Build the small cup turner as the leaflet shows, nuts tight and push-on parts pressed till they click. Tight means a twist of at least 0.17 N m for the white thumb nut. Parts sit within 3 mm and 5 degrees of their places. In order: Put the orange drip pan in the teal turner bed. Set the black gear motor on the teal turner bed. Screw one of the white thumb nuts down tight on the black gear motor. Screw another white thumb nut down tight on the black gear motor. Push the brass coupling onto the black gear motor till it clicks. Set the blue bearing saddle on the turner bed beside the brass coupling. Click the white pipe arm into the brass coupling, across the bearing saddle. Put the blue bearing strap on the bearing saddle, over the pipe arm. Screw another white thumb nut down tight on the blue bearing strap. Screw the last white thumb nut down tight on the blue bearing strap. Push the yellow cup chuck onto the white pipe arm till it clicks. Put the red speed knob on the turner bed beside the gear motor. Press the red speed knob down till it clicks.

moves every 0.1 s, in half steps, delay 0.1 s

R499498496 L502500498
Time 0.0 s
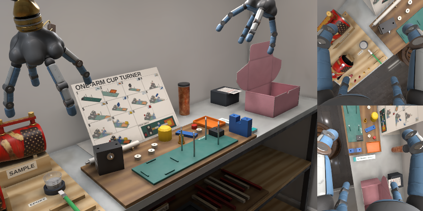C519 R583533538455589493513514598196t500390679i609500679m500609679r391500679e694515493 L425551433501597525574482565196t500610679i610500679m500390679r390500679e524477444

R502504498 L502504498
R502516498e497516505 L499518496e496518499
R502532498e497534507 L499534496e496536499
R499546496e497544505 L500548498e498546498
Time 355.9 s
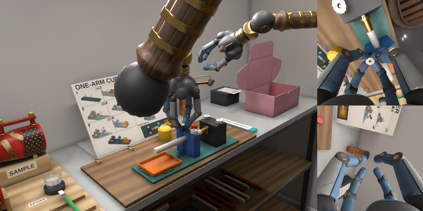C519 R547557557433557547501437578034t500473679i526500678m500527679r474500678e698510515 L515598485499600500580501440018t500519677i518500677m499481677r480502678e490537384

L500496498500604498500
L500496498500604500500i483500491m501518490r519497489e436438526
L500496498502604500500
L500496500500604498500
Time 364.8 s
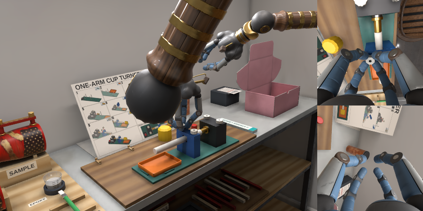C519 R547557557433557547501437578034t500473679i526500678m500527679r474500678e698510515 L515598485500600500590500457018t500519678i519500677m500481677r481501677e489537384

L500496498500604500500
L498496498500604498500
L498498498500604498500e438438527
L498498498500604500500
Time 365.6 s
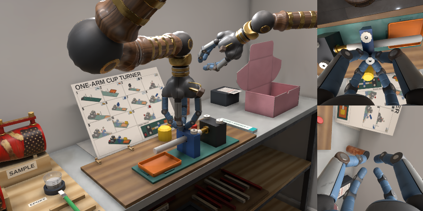C519 R547557557433557547501437578034t500473679i526500678m500527679r474500678e698510515 L515598485500600500466500406019t500519678i519500677m500481678r481501677e467514393

L500496498500604500500
L500498498500604500500e473436538
L500498498500604500500
L500496498500604500500
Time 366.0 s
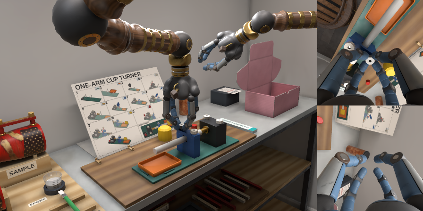C519 R547557557433557547501437578034t500473679i526500678m500527679r474500678e698509514 L515598485499600500406500467019t500519678i519500677m500481678r481500677e459497402

L500496498500604500500
L500496498500604500500
L500496498500604500500e492446538
L500498498500604500500
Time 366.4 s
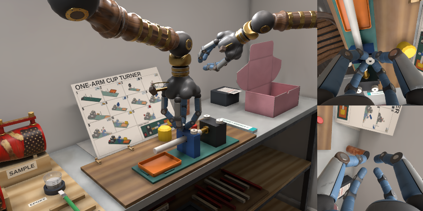C519 R547557557433557547501437578034t500473679i526500678m500527679r474500678e698510514 L515599485499600500410499543019t500519678i519500677m500481678r481501677e456486409

L500496498500604500500
L500496498500604500500e499448537
L500496498500602500500
L500496498500600500500
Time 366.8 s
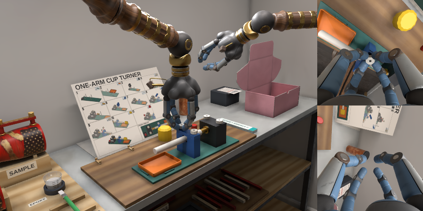C519 R547557557433557547501437578034t500473679i526500678m500527679r474500678e698510515 L515599485499600500467500594019t500519678i519500677m500481678r481500677e456475417

L500496498500600498500
L500496498500600500500e509456535
L499496496500596500500i485501491m500517490r516499491
L500496498500564500500
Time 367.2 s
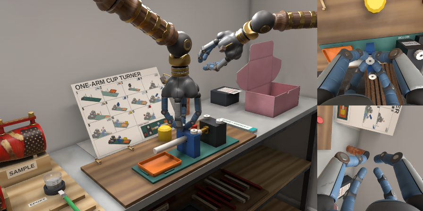C519 R547557557433557547501437578034t500473679i526500678m500527679r474500678e698510515 L515599485500600500532500595019t500519678i519500677m500481678r481500677e457468422

L500496498500526500500
hold
hold
L500498498500494500500t500492496i489501495m500512494r512499494
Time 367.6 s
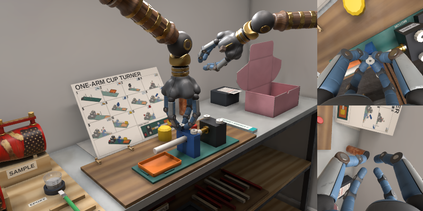C519 R547557557433557547501437578034t500473679i526500678m500527679r474500678e698510515 L515599485500600500559500581019t500519678i519500677m500481678r481501678e458464425

L500498498500484500500t500497499i495500498m500505498r505499498
L500498498500450500500t500501500i501500500m500499500r500501500
L500498498500418500500r499501500
L500498498502402500500t500502499i501500499m500499499r499501499e495538475
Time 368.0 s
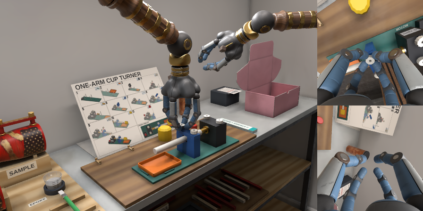C519 R547557557433557547501437578034t500473679i526500678m500527679r474500678e698510515 L515598485500600500535500594022t500520678i520500678m501479678r479500678e457469421

L502500498502400500500t500502499i502500499m499499499r498501499
L501500496500400500500t500503500i503500500m499498499r498500499
L502498498500400500500
L502498498500400500500r499500500e501542473
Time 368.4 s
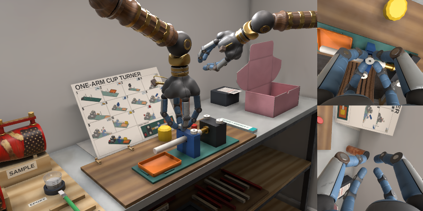C519 R547557557433558547501437578034t500473679i526500678m500527679r474500678e698510515 L514598485500600500471500596026t500523677i522500677m500477678r477501678e456476416

L501500496500400502500t500501501m500498501r499500501
L499500496500398502500t500502501i502500501r498500501
L500500498500396500500m500498501
L500500498500396500500t500502500i503500501
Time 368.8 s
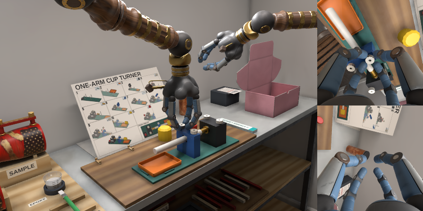C519 R547557557433557547501437578034t500473679i526500678m500527679r474500678e698510515 L515598485500600500412500548030t500524678i524500677m500475678r475500678e456486409

L499500496500396500500r499500501e514552470
L501498496500394502500
L502498498500394502500
L502500498502396500500
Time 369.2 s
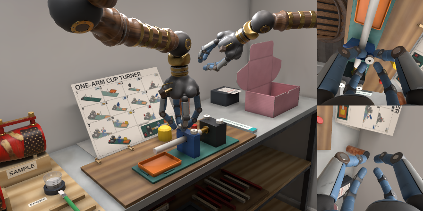C519 R547557557433557547501437578034t500473679i526500678m500527679r474500678e698510515 L514598485500600500404500471032t500526678i526500678m500474678r474500679e459498402

L500500498502396500500e528558470
L499500496500394502500
L499500496500394502500
L500500498500396500500e542560475
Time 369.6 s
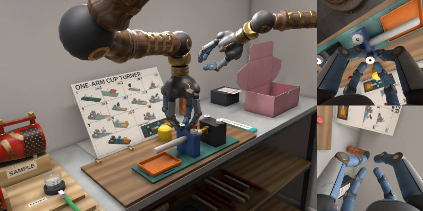C519 R547557557433557547501437578034t500473679i526500678m500527679r474500678e698510515 L515598485500600500454500411032t500526678i526500678m500474678r474500679e465511394

L502498498500396500500
L502498498500396500500
L502500498500394502500e557556480
L500500498500394502500
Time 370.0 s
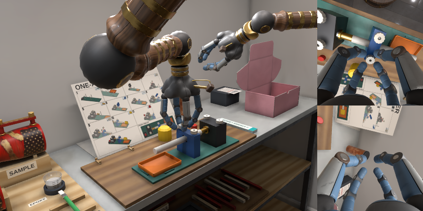C519 R547557557433557547501437578034t500473679i526500678m500527679r474500678e698510515 L515598485501600500541499409033t500526678i526500678m500474678r474500679e479528387

L500500498500396502500
L499500496500396502500e567552488
L501498496500396502500
L502498498500396502500e570542494
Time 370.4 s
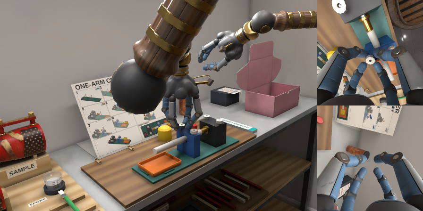C519 R547557557433557547501437578034t500473679i526500678m500527679r474500678e698510515 L514598485500600499594500465033t500526678i526500678m500474678r474500679e494540383

L502500498500396502500
L500500498500394502500e569534500
L502500498502396502500
L500498498500424502500e544518503
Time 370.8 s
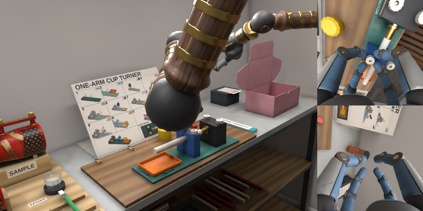C519 R547557557433558547501437578034t500473679i526500678m500527679r474500678e698510515 L515598485501600499594500534033t500526678i526500678m500474678r474500679e506546383

L502498498500466502500
hold
hold
Lr502500499
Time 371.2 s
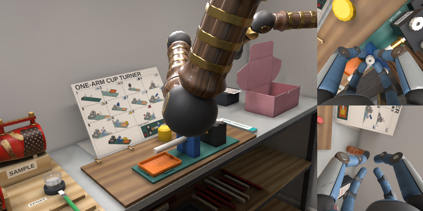C519 R547557557433557547501437578034t500473679i526500678m500527679r474500678e698510515 L515598485500600500576500564033t500526678i526500678m500474678r474500679e513549383

L500500498500506500500t500496500i496500500m500504500r506500499
L499500496500510500500
L499500496500516500500t500496500i496500500m500504500
L500498498502526500500t500500499i499500499m500501499r501500499
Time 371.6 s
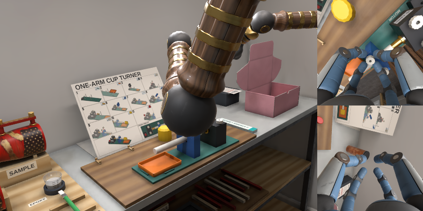C519 R547557557433557547501437578034t500473679i526500678m500527679r474500678e698510515 L515599485500600500579500561027t500523678i524500679m500477679r478500679e512549383

L500498498502556500500t500496498i493500496m500507496r507499496e458482503
L500498498500586500500t500491495i486500492m500514492r515499492
L497498496500600500500t500488494i482500490m500520489r520499489e424462508
L498498498500604500500r520499489
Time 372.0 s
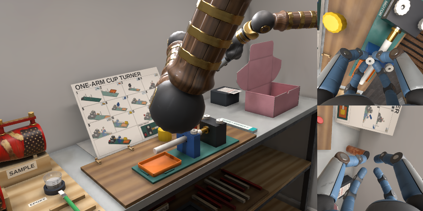C519 R547557557433557547501437578034t500473679i526500678m500527679r474500678e698510515 L515599485499600500599501516020t500519676i519500676m499480677r480502677e501544382

L498496498500606498500m501517490r519498489e421452512
L500496498500604498500r519497489
L500496498500604498500e426446519
L500496498500604500500
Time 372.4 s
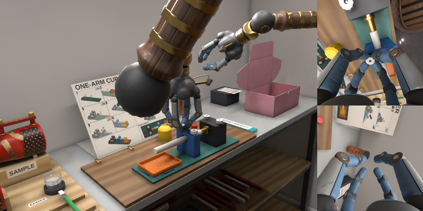C519 R547557557433557547501437578034t500473679i526500678m500527679r474500678e698510515 L515599485499600500586501449019t500519677i519500676m499481677r480502677e489536384

L498496498500604500500e433438524
L498496498500604498500
L498496498500604498500
L500496498500604498500e447436531
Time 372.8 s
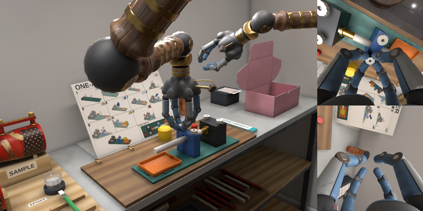C519 R547557557433557547501437578034t500473679i526500678m500527679r474500678e698510514 L515599485499600500515500401019t500519677i519500676m499481677r481502677e472521390

L500496498500604500500
L498496500500604500500
L500496500500604498500
L500496498500604498500m502516491r518496489e467434536
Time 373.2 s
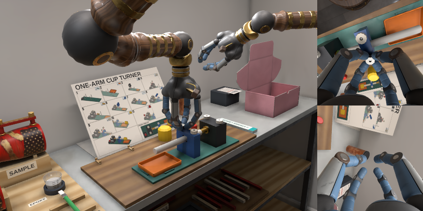C519 R547557557433557547501437578034t500473679i526500678m500527679r474500678e698510515 L515599485499600500441499419019t500519677i519500676m499481677r481502677e463508397

L500496498500604500500
L500496498500604500500
L500496498500604498500
L500496498500604498500e485440538
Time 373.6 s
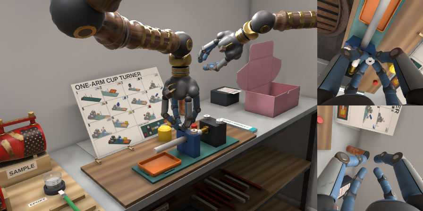C519 R547557557433557547501437578034t500473679i526500678m500527679r474500678e698510515 L515599485499600500403499475019t500519676i519501676m500481677r481501677e459497402

L500496498500604500500
L500496498500604500500
L500496498500604500500
L500496498500604500500e497448535
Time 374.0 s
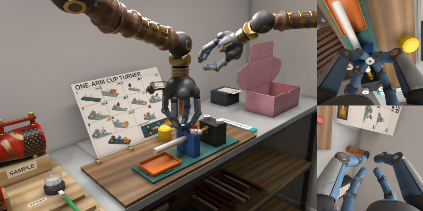C519 R547557557433557547501437578034t500473679i526500678m500527679r474500678e698510514 L515599485499600500420500560019t500519676i519500676m500480677r481501677e456483412

L500496498500604498500
L500496498500604498500
L500496498502602500500e503452532
L500496498502600500500
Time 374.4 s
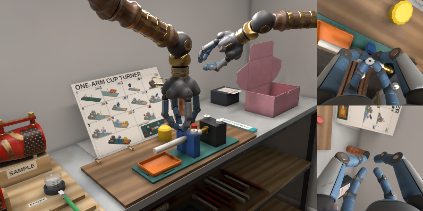C519 R547557557433557547501437578034t500473679i526500678m500527679r474500678e698510514 L515599485500600500486500599019t500519676i519500676m500480677r481501677e456472419

L500496498500598500500
L500496498500596500500
L500496498500564500500
L500496498500526500500
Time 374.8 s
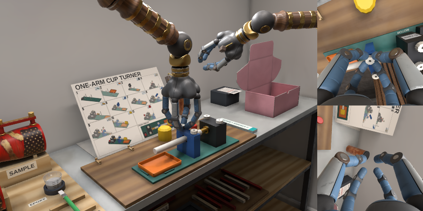C519 R547557557433557547501437578034t500473679i526500678m500527679r474500678e698510514 L515599485500600500548500588019t500519676i519500676m500480677r481501677e458466424

hold
hold
L500496498500494500500t500492495i486500492m500515492r516498491
L500496498500482500500t500497498i494500497m500506497r507499497
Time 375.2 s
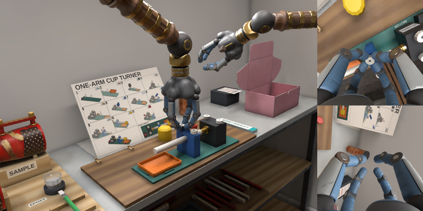C519 R547557557433557547501437578034t500473679i526500678m500527679r474500678e698510514 L515599485500600500558500581019t500519676i519500676m500480677r481501677e458465425

L500496498500450500500t500501500i501500500m500499500r499500500e496514489
L499496496500418500500t500501500
L499498496502402500500t500502500i502500500m500499499r499500499
L501498496502400500500t500502500m500499499r499500499
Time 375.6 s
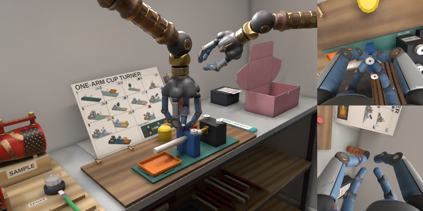C519 R547557557433557547501437578034t500473679i526500678m500527679r474500678e698510515 L515598485500600500517500599023t500521677i521501677m500478678r478501678e456471420

L501498496500400500500i502499500e499542474
L500500498500400500500
L502500498500400500500i500500499
L501500496500400502500t500501501i501500501m500499501r498500501e505550473
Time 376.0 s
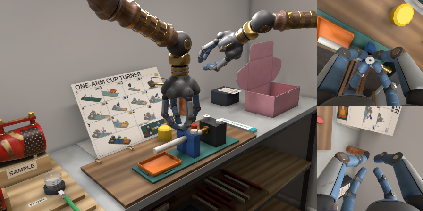C519 R547557557433557547501437578034t500473679i526500678m500527679r474500678e698510514 L515598485500600500444500583026t500522677i523500677m500477677r478501677e456480413

L500498498500398502500t500503501i503500501m500497501r497500501
L500500498500396500500t500503501i503500502r497500501e508550472
L501500496500396500500t500503501i503500501m500497501r497500501
L500500498500396500500i502500501
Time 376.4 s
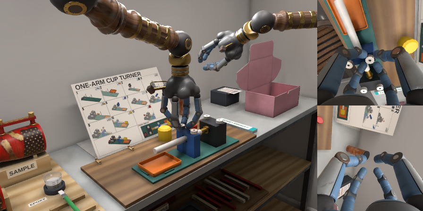C519 R547557557433557547501437578034t500473679i526500678m500527679r474500678e698510515 L515598485500600500402500520031t500525678i525500678m500475678r475501678e457491406

L502500498502394500500r498499501
L500500498500394502500t500501501e520556469
L502498498500396502500
L500498498500396500500
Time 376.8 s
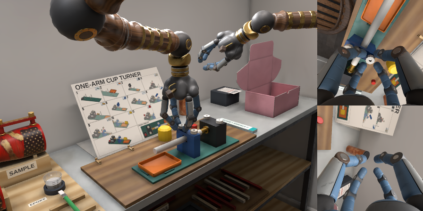C519 R547557557433557547501437578034t500473679i526500678m500527679r474500678e698510515 L514598485500600500417500444034t500527679i526500678m500474678r473500679e462504398

L499500496500394500500e533558471
L499500496500394500500
L502500498500396502500
L502500498500396502500e546560476
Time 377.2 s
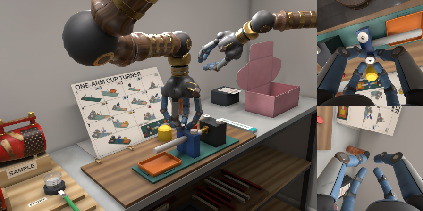C519 R547557557433557547501437578034t500473679i526500678m500527679r474500678e698509515 L514598485500600500473500404034t500527679i526500678m500473678r473500679e467514393

L502498498500396502500
L500498498500396500500
L502500498502394500500e559556480
L499500496500394502500
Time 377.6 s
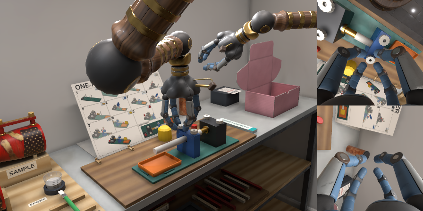C519 R547557557433557547501437578034t500473679i526500678m500527679r474500678e698510515 L515598485501600500558499419034t500527679i526500678m500473678r473500679e482531386

L499498496500396502500
L502500498500396502500e570548492
L502500498500396502500
L502500498500396502500e571540498
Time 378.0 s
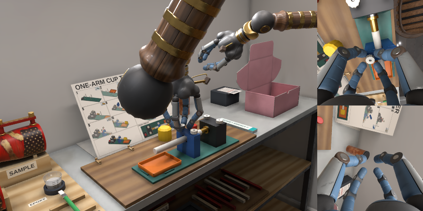C519 R547557557433557547501437578034t500473679i526500678m500527679r474500678e698510515 L514598485500600500599499485034t500527679i526500678m500473678r473500679e498542383

L502498498500396502500
L500498498500396502500e568528502
L502500498500422502500
L502500498500466502500
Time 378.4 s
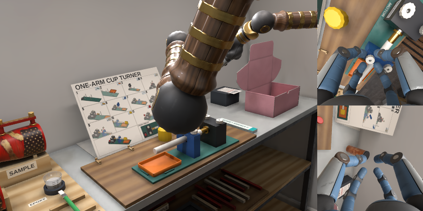C519 R547557557433557547501437578034t500473679i526500678m500527679r474500678e698510515 L515598485501600500581500558034t500527679i526500678m500473678r473500679e512548383

hold
hold
Lt500499500r501500500
L500498498502504500500t500494500i496500501m500504501r505500500
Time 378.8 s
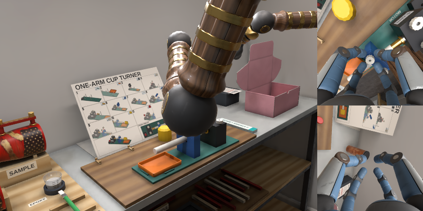C519 R547557557433558547501437578034t500473679i526500678m500527679r474500678e698510515 L515599485500600500576500564034t500527679i526500678m500473678r473500679e513549383

L502498498500510500500
L501498496500516500500t500495500i495500500m500505500r506500500
L499498496500526500500t500497499i495500498m500505498r505500498e476492501
L498498498500556500500t500499500i498500500m500503500r502500500
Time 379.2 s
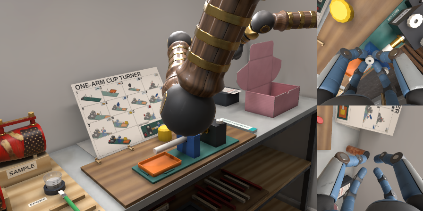C519 R547557557433557547501437578034t500473679i526500678m500527679r474500678e698510515 L515598485500600500582500557024t500521679i522500679m500478679r478500679e510548382

L498498498500586500500m500502500e437472503
L500498498500600500500i499500500e425464503
L499500496500604500500
L499500496500604498500m500502499r502499499e422454510
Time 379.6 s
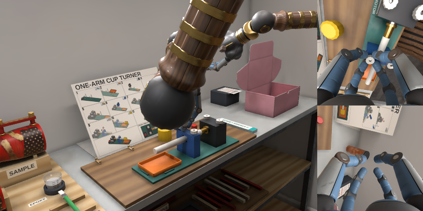C519 R547557557433557547501437578034t500473679i526500678m500527679r474500678e698510515 L515598485499600500600501506023t500521679i521500679m500478680r478500680e500543383

L500498498500602498500t500499499m500502499
L500498498500602498500m501503499r502499499e428444519
L500498498500604498500
L500498498500604498500
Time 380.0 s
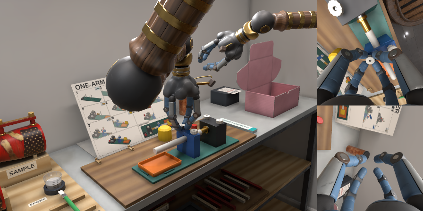C519 R547557557433557547501437578034t500473679i526500678m500527679r474500678e698510515 L515598485499600500569501427022t500521679i521500679m500479679r479500679e481530386

L500498498500604498500m501502499r503499499e440440527
L500498498500604498500r503499498
L500498498500602498500m501502498e449436531
L500498498500602498500i499500499
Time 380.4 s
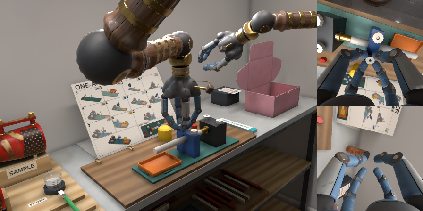C519 R547557557433557547501437578034t500473679i526500678m500527679r474500678e698510515 L515598485499600500497500400022t500521679i521500679m500480679r479500679e469517392

L500498498500602500500t500498499
L500498498500604500500e467438536
L500498498500604500500i498500500
L500498498500602498500
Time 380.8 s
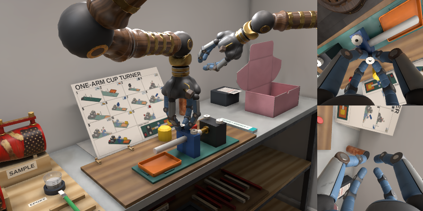C519 R547557557433557547501437578034t500473679i526500678m500527679r474500678e698510515 L515599485499600500427499431022t500521679i521500679m500479679r479500679e461503399

L500498498500602498500e479442535
L502498498500604500500m500503499
L500498498500604500500
L500498498500602500500i498501499
